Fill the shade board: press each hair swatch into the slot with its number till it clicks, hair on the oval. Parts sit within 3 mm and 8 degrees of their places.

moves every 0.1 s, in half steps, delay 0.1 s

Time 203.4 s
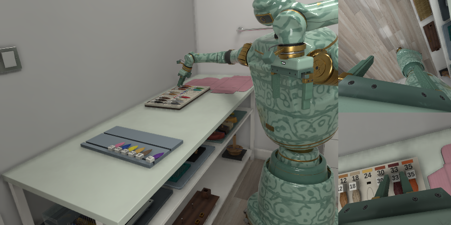C519 R509609709459588526551498586029e591560655 L579562424503600500474501597110e646500403

R481458430500484500500e517502500
R470480399500476500500e518508499
R463496380500472500500e513508499
R461504372500470500500e503502500
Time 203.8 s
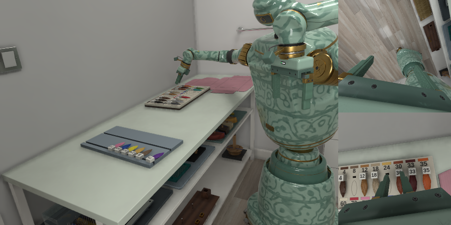C519 R502604690456588520537498593029e595561655 L579562424503600500474501597110e646500403

R459504370499468501500e494500500
R461504372499468501500e486498500
R462504370497470500500e475496499
R462502370497470500500
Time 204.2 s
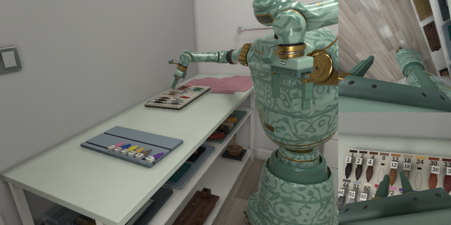C519 R494605663452587509516498599029e592561655 L579562424503600500474501597110e646500403

R461502369499468499500
R461502369500468500500
R462502370499470501500
R464502372497470500500
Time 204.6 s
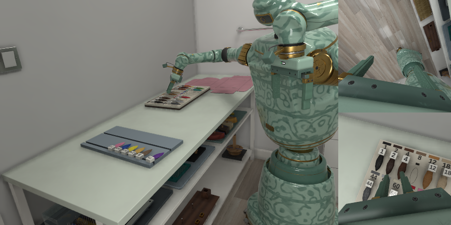C519 R486605635452587498494498600029e582555655 L579562424503600500474501597110e646500403

R462500373499468499500
R462500373500468500500
R464500372500470500500
R464500372499470501500e412460462
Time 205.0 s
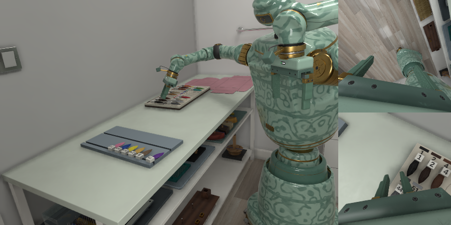C519 R478606608454588488471499596029e566548650 L579562424503600500474501597110e646500403

R462500373499470501500e414458453
R461498375499470501500
R462500373500470500500
R462500373500470500500
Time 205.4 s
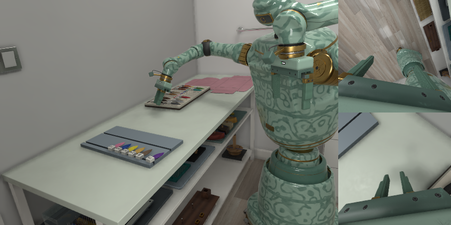C519 R470606582458588478451499587029e547541638 L579562424503600500474501597110e646500403

R464500372499470501500
R464498372497470500500e426486413
R462498373499468501500
R462498373499468501500
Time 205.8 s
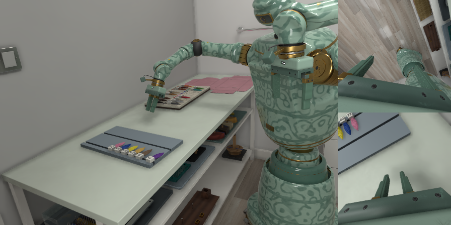C519 R462606554465588468433500574029e532538620 L579562424503600500474501597110e646500403

R465498379499472501500
R466498386499474501500
R474498409499478501500
R482498437499484501500
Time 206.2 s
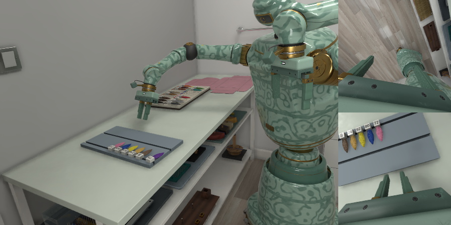C519 R456607531472588462420500560029e522541601 L579562424503600500474501597110e646500403

R488496467
hold
R499498499
hold
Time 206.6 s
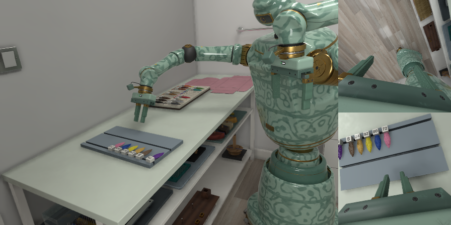C519 R454607527473588461418500558029e521542597 L579562424503600500474501597110e646500403

R500498500500498500500
hold
hold
R501500501
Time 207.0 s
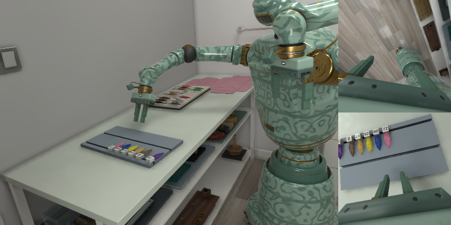C519 R454607527473588460418500557029e521542597 L579562424503600500474501597110e646500403

hold
hold
hold
R501498501
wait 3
B501501500
B503503500
R500500500 B507506500
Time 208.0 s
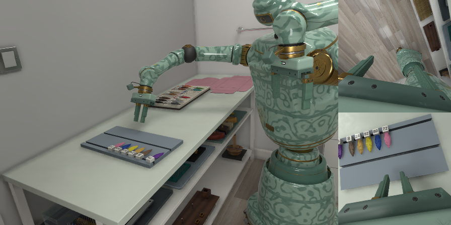C519 R454607526473588460418500557029e520542596 L579562423503600500474501597110e646500403

B511510500
B515513500
B518516500
B520518500
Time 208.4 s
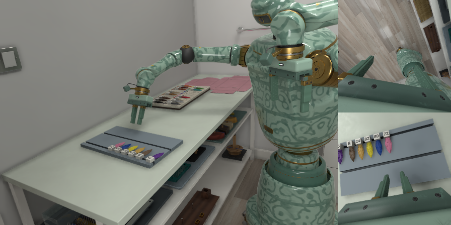C519 R449607520473588460418500557029e516542590 L574562417503600500474501597110e641500396

B522520500
B523521500
B524521499
B523521499
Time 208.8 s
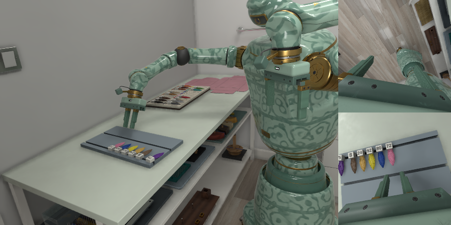C519 R442607509473588460418500557029e509542579 L567562406503600500474501597110e634500385

B522520500
B521519500
B519517500
B517515500
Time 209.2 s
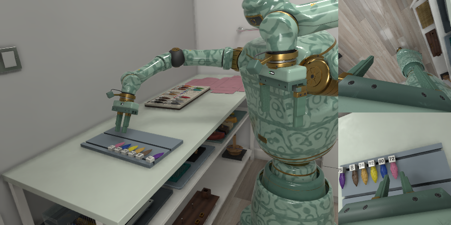C519 R435607499473588461418500557029e502542569 L560562396503600500474501597110e627500375

B513512500
B510509500
B506505500
hold
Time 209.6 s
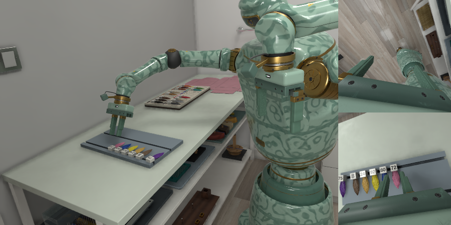C519 R432607494473588461418500557029e499542564 L557562391503600500474501597110e624500370

hold
hold
hold
hold
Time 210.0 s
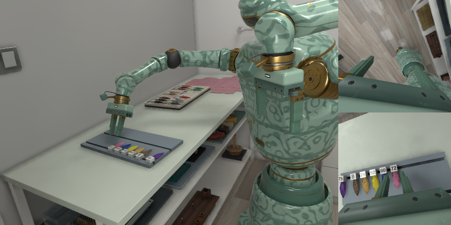C519 R432607494473588460418500557029e499542564 L557562391503600500474501597110e624500370

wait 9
R501498499
hold
hold
hold
R495504491
